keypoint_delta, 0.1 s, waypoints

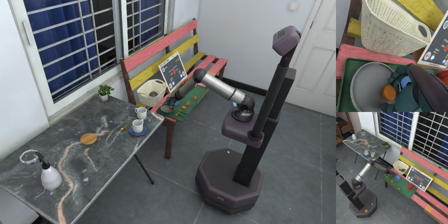R 108 1234 1651, 0 100 0, -46 0 89, 46, tips 15 16 124, 24 77 125, 6 77 126, -10 41 63, -22 40 56. Base. Camera 1771, 4 62 79, 100 -7 0

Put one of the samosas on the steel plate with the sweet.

R501437500497500504500499496t500501500i500501500m500500500r500500503l501500502 B500500500
